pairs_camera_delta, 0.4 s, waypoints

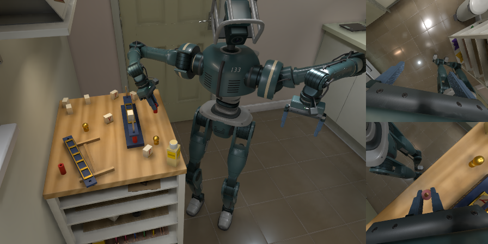R -142 -80 1375, 40 79 46, -27 58 -77, 20. L 442 23 1029, -2 79 61, -90 -28 34, 110. Base. Camera 1845, 2 -79 -61

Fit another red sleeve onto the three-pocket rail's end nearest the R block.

R: position x=-65 y=-80 z=-3 rotation rx=+0.0 ry=+20.3 rz=+15.0 grip=-19 | L: position x=+0 y=+0 z=+0 | base forward=+0 left=+0 turn_left=+0.0
